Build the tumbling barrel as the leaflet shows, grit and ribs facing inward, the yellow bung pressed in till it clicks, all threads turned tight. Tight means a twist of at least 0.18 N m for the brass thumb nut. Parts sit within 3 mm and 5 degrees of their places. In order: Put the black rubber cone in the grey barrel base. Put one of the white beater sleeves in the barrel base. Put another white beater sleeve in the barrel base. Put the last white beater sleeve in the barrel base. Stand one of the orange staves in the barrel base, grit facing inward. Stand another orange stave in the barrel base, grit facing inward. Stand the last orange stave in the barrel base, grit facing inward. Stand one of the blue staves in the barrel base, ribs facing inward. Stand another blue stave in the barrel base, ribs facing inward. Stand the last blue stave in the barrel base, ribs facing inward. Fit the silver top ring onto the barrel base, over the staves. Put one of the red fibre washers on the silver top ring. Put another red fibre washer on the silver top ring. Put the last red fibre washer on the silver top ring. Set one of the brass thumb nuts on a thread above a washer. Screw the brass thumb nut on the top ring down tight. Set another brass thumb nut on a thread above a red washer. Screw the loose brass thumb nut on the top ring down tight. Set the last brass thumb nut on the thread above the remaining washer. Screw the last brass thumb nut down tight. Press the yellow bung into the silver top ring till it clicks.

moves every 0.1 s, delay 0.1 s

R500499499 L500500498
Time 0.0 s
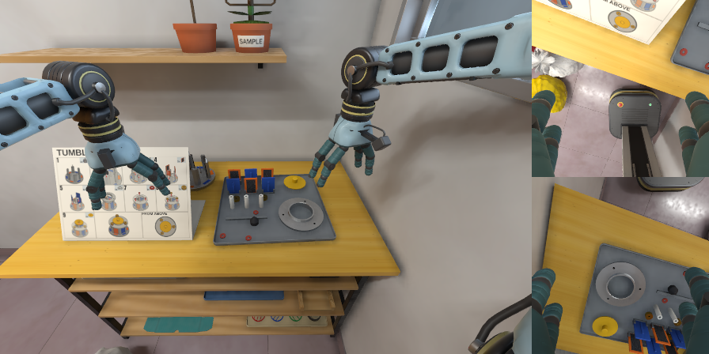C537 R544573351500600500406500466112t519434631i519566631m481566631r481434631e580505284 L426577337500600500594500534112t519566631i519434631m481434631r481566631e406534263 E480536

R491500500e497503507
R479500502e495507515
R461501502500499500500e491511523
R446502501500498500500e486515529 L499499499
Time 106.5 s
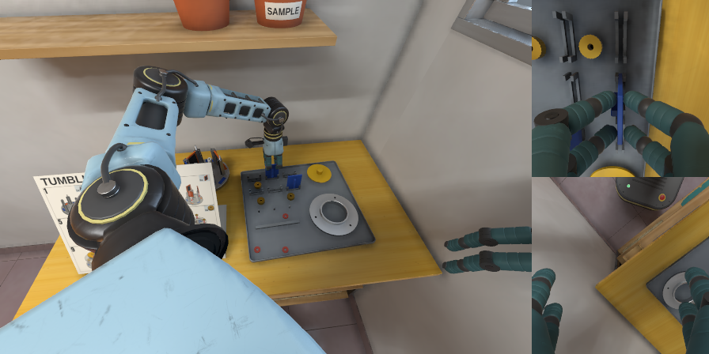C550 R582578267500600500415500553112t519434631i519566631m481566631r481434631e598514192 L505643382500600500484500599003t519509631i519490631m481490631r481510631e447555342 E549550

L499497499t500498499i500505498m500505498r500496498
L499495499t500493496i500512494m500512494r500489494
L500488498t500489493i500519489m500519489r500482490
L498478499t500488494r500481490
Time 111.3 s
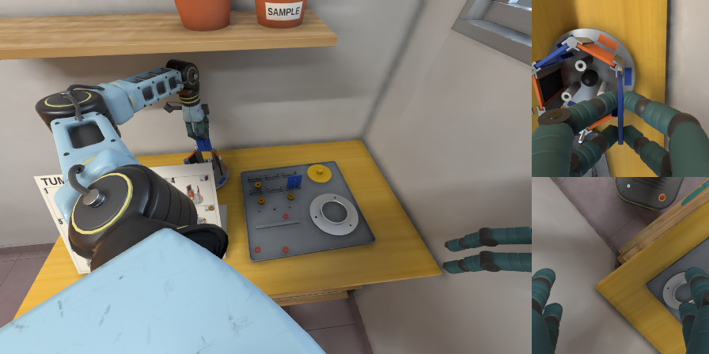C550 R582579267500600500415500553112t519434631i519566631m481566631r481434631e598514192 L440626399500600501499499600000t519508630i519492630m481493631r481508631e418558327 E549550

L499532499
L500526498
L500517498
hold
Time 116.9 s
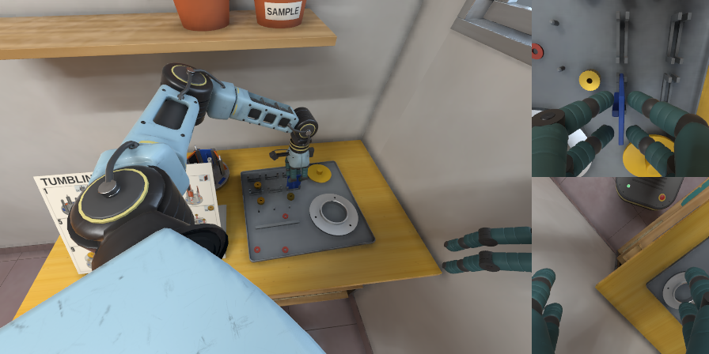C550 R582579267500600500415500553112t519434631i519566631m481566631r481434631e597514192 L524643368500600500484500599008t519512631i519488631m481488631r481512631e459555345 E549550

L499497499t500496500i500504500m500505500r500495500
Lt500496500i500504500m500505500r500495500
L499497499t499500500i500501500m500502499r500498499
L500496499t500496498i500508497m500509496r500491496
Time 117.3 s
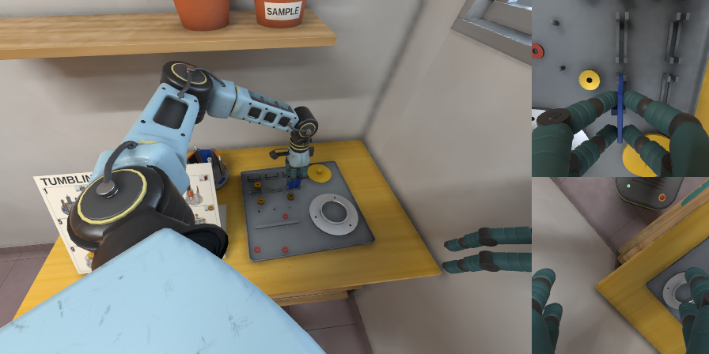C550 R582579267500600500415500553112t519434631i519566631m481566631r481434631e597514192 L524643368500600500484500599003t519509631i519490631m481491632r481509632e459554345 E549550

L500488499t500491495i500515492m500516491r500484491
L498478499500502500500t500488494i500519490m500520489r500480489
L488470500500512500500i500517491
L475467501500524501500
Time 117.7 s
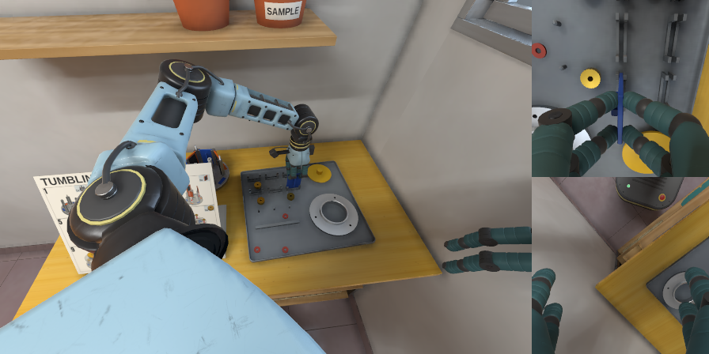C550 R582579267500600500415500553112t519434631i519566631m481566631r481434631e597514192 L524639368500600500484500599000t518508630i519492630m481492631r481508631e457552344 E549550

L461468504500536501500
L451471505500544500500t500490495
L446473507500549500500
L443474507500551500500
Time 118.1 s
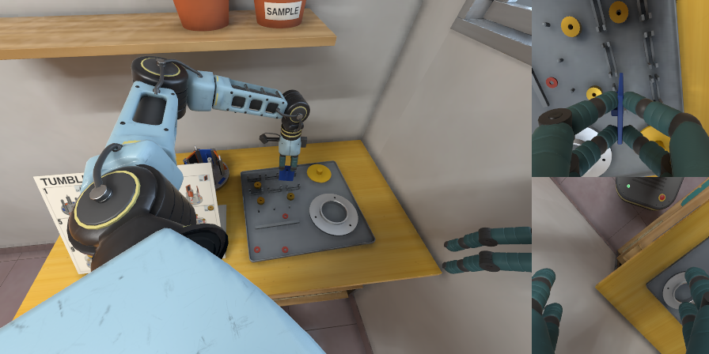C550 R582578267500600500415500553112t519434631i519566631m481566631r481434631e597514192 L513629370500600500520500598000t518508630i519492630m481492631r481508631e443551341 E549550

L442475507500552501500
L441477506500552501500
L441478506500552501500
L440478507500552501500
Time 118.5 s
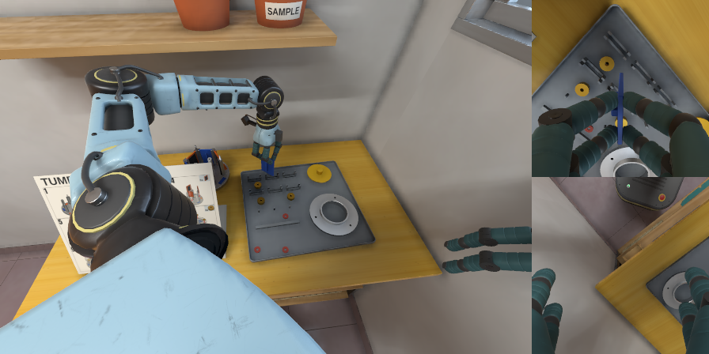C550 R582578267500600500415500553112t519434631i519566631m481566631r481434631e598514192 L496622372500600500568500573000t518508630i519492630m481492631r481508631e428554334 E549550

L440479507500553501500
L439480507500553501500e467514471
L439482507500553501500e470516471
L439484507500552500500e474517472
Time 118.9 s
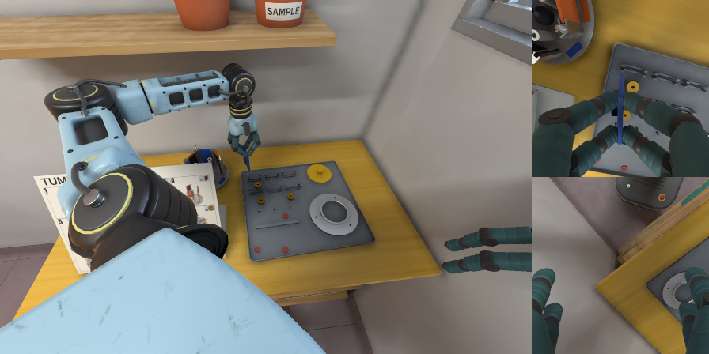C550 R582578267500600500415500553112t519434631i519566631m481566631r481434631e598514192 L477616375500600500596500527000t518508630i519492630m481492631r481508631e417558325 E549550

L440488507500551500500
L443493506500548501500
L453500505500541501500
L465506503500532501500
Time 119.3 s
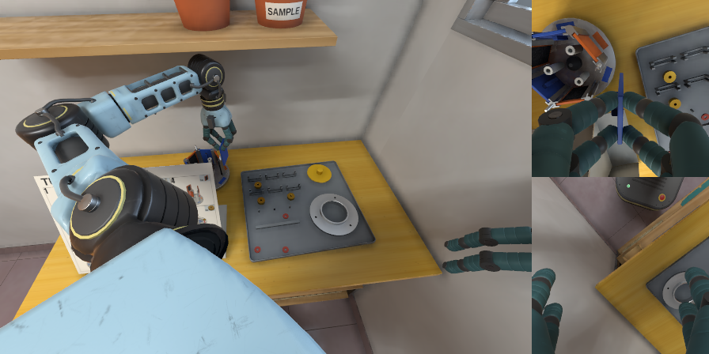C550 R582579267500600500415500553112t519434631i519566631m481566631r481434631e598514192 L460613377501600500597499475000t518508630i519492630m481492631r481508631e410562317 E549550

L479507501500521501500
hold
hold
L499500499
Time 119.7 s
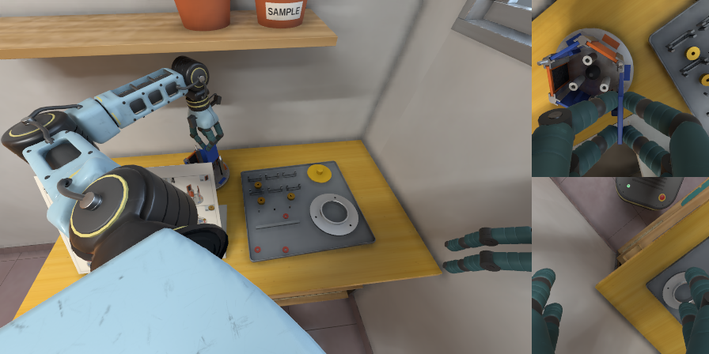C550 R582579267500600500415500553112t519434631i519566631m481566631r481434631e598514192 L453615378500600500588500453000t518508630i519492630m481492631r481508631e409562315 E549550

hold
hold
L501505498501499500500
L501510498
L501514497501499501500e499503498
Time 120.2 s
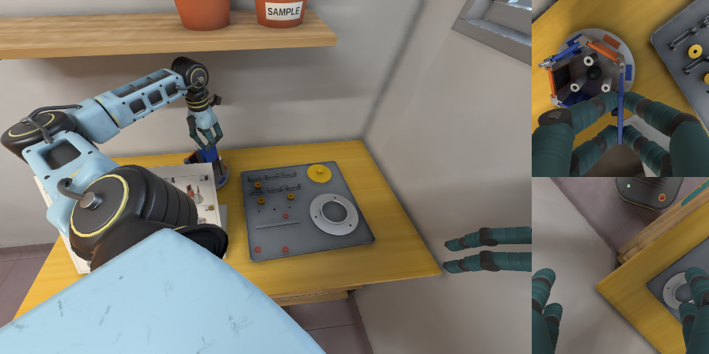C550 R582579267500600500415500553112t519434631i519566631m481566631r481434631e598514192 L453615378500600500588500453000t518508630i519492630m481492631r481508631e409562315 E549550

L501514498
L501510498
hold
hold
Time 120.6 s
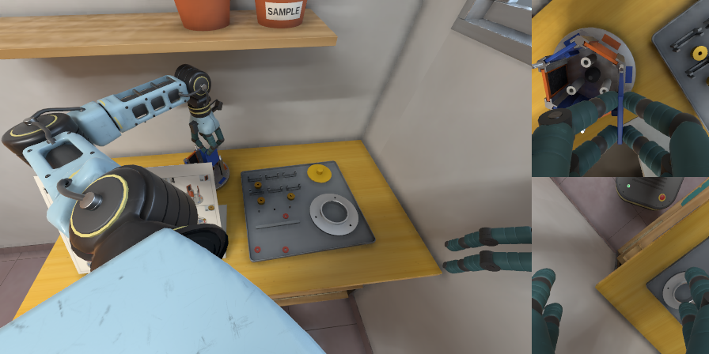C550 R582578267500600500415500553112t519434631i519566631m481566631r481434631e598514192 L453620378499600501589501454000t518508630i519492630m481492631r481508631e409563315 E549550

hold
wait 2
L499500499501500499500
L499501499502501499500
L499502498
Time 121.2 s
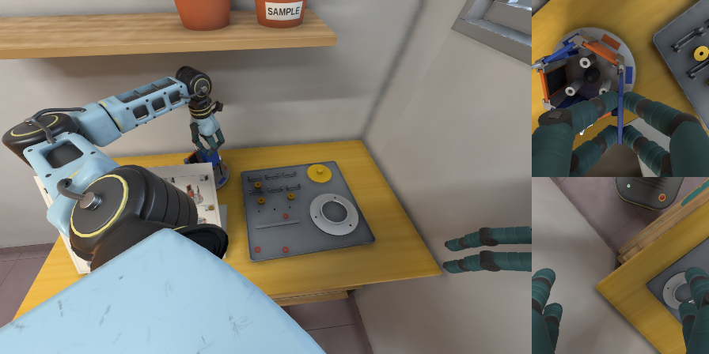C550 R582578267500600500415500553112t519434631i519566631m481566631r481434631e598514192 L453620378499600501589501454000t518508630i519492630m481492631r481508631e409563315 E549550

L500503498
L500504498
L500504498
hold
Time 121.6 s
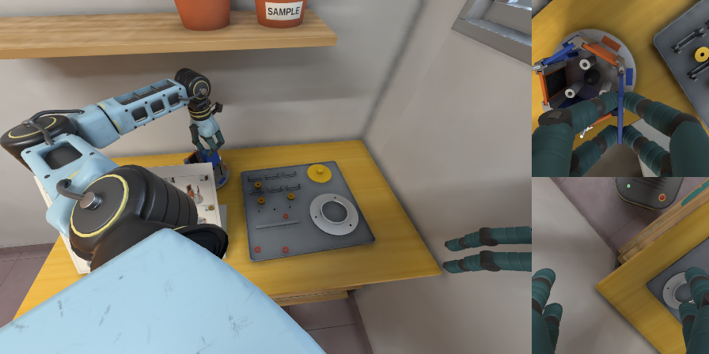C550 R582578267500600500415500553112t519434631i519566631m481566631r481434631e598514193 L453621378500600502588501453000t518508630i519492630m481492631r481508631e408563314 E549550

L500501499
Lt501491496i499517491m499519490r499481490
hold
hold
L500510498
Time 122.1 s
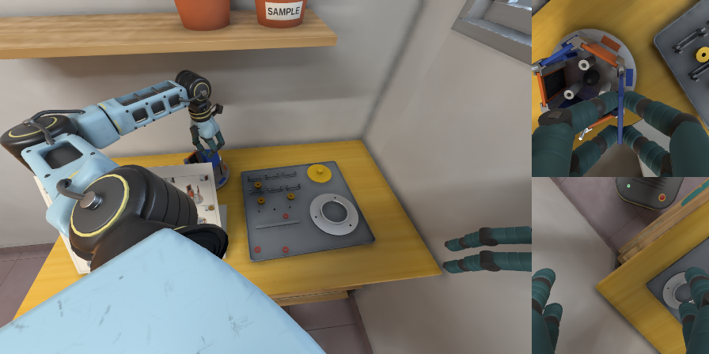C550 R582578267500600500415500553112t519434631i519566631m481566631r481434631e598514192 L453622378500600502588501453000t519508630i519492630m481492631r481508631e408563314 E549550

L500521498
L499531498
L499534499e503501504
L499532499e504502505
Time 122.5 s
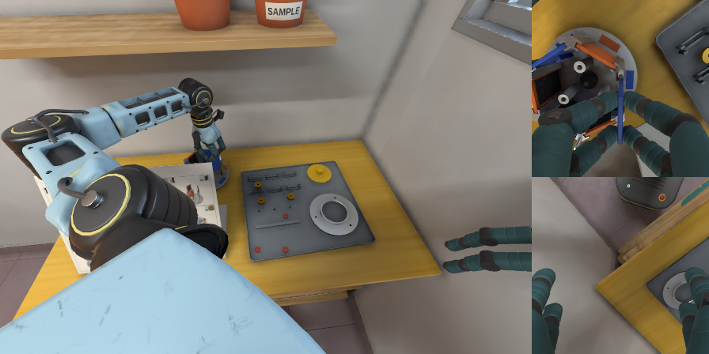C550 R582578267500600500415500553112t519434631i519566631m481566631r481434631e598514192 L453630378500600502588501453000t519508630i519492630m481492631r481508631e409563315 E549550

L500526498
L500517498
hold
hold
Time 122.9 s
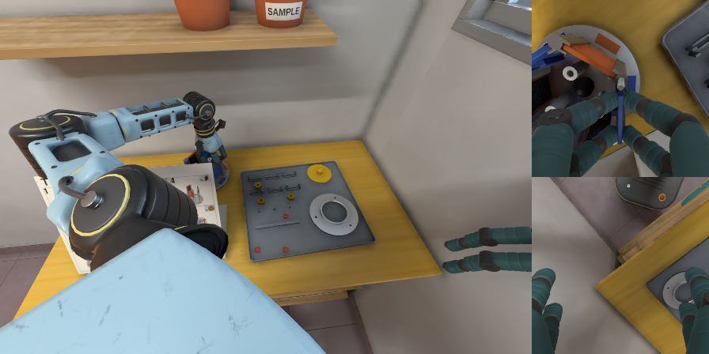C550 R582579267500600500415500553112t519434631i519566631m481566631r481434631e598514192 L453637378500600502588501453000t519508630i519492630m481492631r481508631e410563316 E549550

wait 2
Lt500493497i500513493m500515493r500485493
Lt500498499i500505498m500505498r500495498
Lt500501500i500499500m500499500r500501500
Lt500503500i500497500m500497500r500503500
Lt500505500i500495500m500495500r500505500
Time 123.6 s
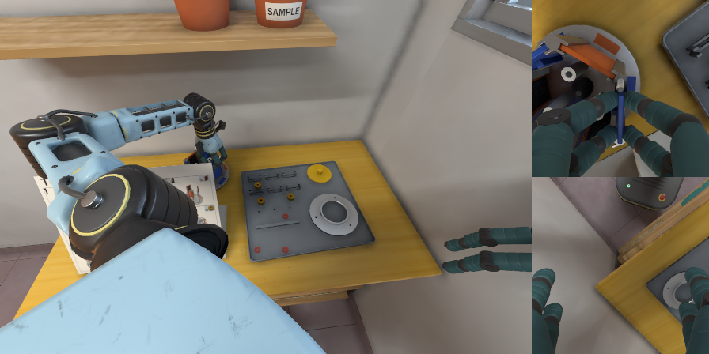C550 R582579267500600500415500553112t519434631i519566631m481566631r481434631e598514192 L453637378500600502588501453004t519510630i519490631m481490631r481510631e410563316 E549550

Lt500506500i500494500m500493499r500507499
Lt500504501m500495500r500505500
hold
hold
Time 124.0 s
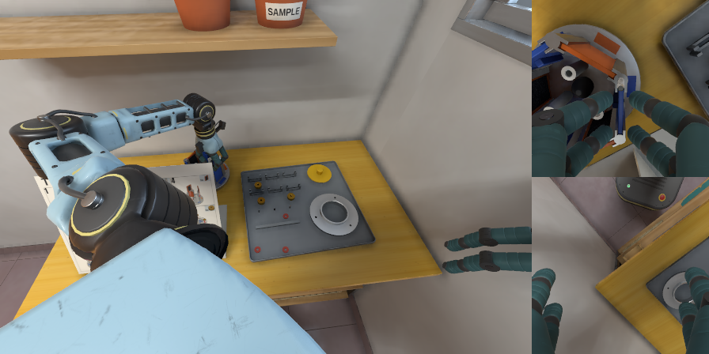C550 R582579267500600500415500553112t519434631i519566631m481566631r481434631e598514193 L453637378500600502588501453015t519515631i519485631m481485631r481515631e410563316 E549550

hold
hold
L500488499t500505500i500495500m500495500r500505500
L502477498t500517500i500483500m500484500r500517500
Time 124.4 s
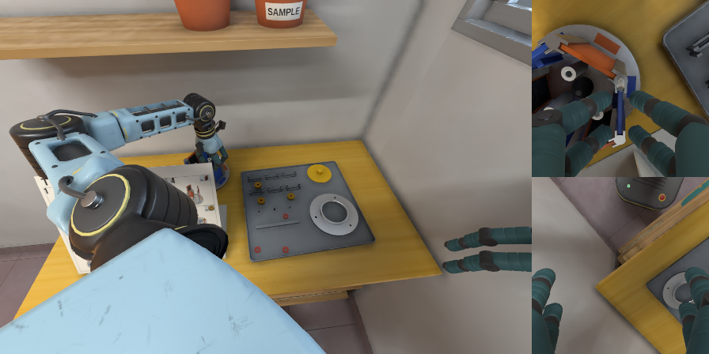C550 R582579267500600500415500553112t519434631i519566631m481566631r481434631e598514192 L453637378500600502588501453017t519516631i519484631m481483631r481516631e410563316 E549550

L517471493t500528500i500472500m500472500r500528500
L534474486500501500500t500534500i500466500m500466500r500534500
L553484480499502500500e513494518
L565495475499503500500e520491526
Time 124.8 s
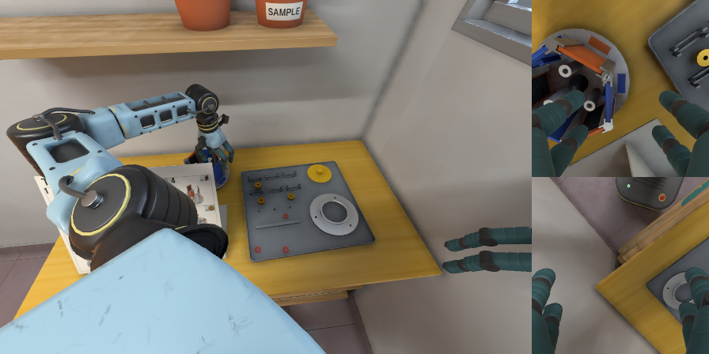C550 R582579267500600500415500553112t519434631i519566631m481566631r481434631e598514193 L461629375500600503588501452084t519551632i519452632m481452632r481548632e411562318 E549550

L572504473499503500500m500493499r500507499e528490532
L574509472499503500500
L575511471499503500500
L575512471499503499500i500499500
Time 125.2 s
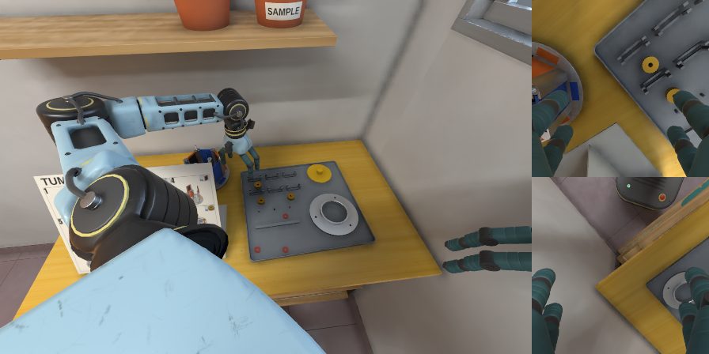C550 R582579267500600500415500553112t519434631i519566631m481566631r481434631e598514192 L483631368499600502586502449093t519555631i519446631m481445631r481555631e420558328 E549550

L575514470499503499500
L576515470500503499500
L576516470499503499500
L576516470499503499500
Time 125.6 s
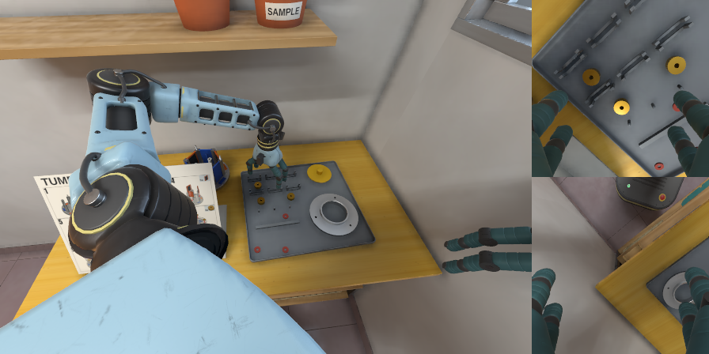C550 R582579267500600500415500553112t519434631i519566631m481566631r481434631e598514192 L506635360499600501584502447094t519555631i519445631m481445631r481555631e438552339 E549550

L576516471499503499500
L576516471500503499500
L576517471500503498500
L576517471500503498500
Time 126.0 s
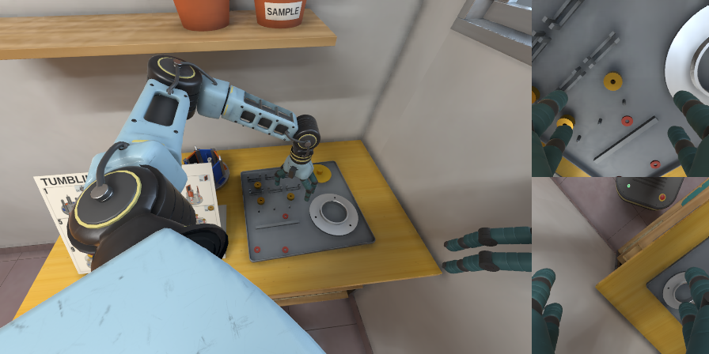C550 R582579267500600500415500553112t519434631i519566631m481566631r481434631e597514192 L528640352498600501583502444094t519555631i519445631m481445631r481555631e460552345 E549550

L574517471499503498500
L570516473499503498500
L559513476500503498500
L546511481
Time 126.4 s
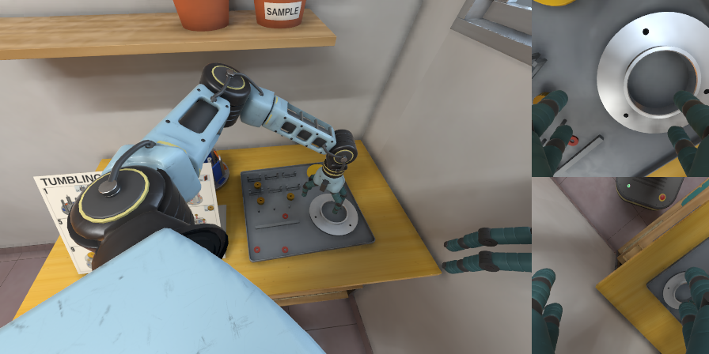C550 R582579267500600500415500553112t519434631i519566631m481566631r481434631e597514192 L549646344499600500581501441094t519555631i519445631m481445631r481555631e481556343 E549550

L529506488
L515503494500501499500
hold
L502500499
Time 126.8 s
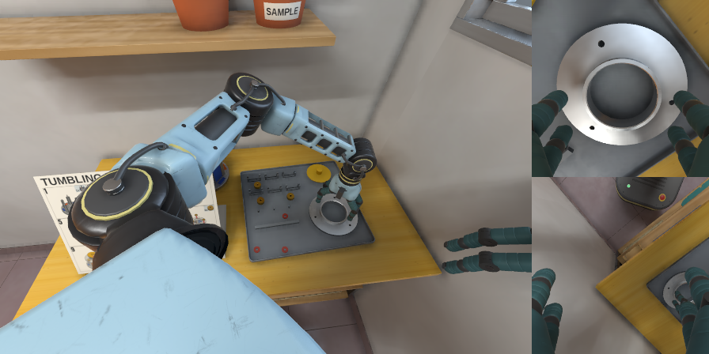C550 R582579267500600500415500553112t519434631i519566631m481566631r481434631e597514192 L557647341500600500580500440094t519555631i519445631m481445631r481555631e488558340 E549550

hold
hold
L500507500
L499515500
L499521500
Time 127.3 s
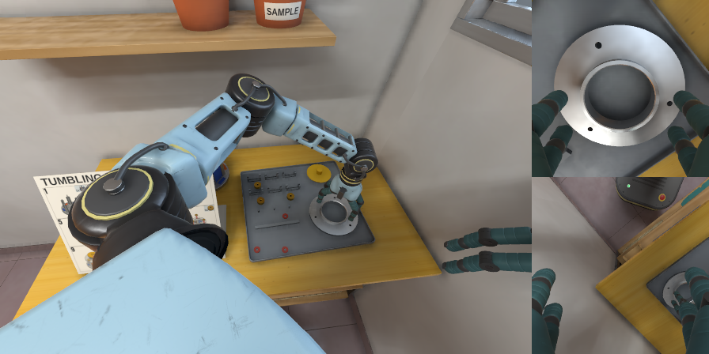C550 R582579267500600500415500553112t519434631i519566631m481566631r481434631e597514192 L557648341500600500580500440094t519555631i519445631m481445631r481555631e489559340 E549550

L499522500
L500520500
L500516499
L499511499
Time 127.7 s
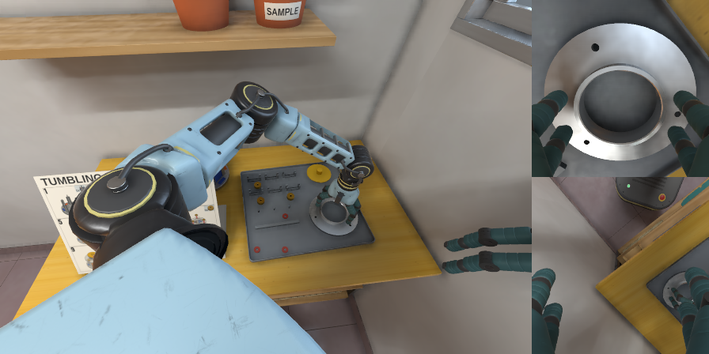C550 R582579267500600500415500553112t519434631i519566631m481566631r481434631e597514192 L557655341500600500580500440094t519555631i519445631m481445631r481555631e491563339 E549550

hold
hold
hold
hold
